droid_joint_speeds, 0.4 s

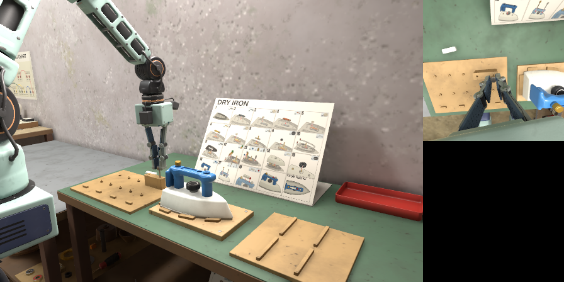R joints -29 28 -26 113 16 41 -20, 473 49 933, 2 -2 -100, 23 -97 3, 14. Torso joints 369. Base. Camera -101 -629 1204, 75 62 -23, 63 -78 -2

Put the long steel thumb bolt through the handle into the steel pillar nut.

[-0.04, -0.05, -0.05, -0.02, -0.01, 0.08, 0.00, 1.00, 0.000, 0.000, 0.000, 0.000]
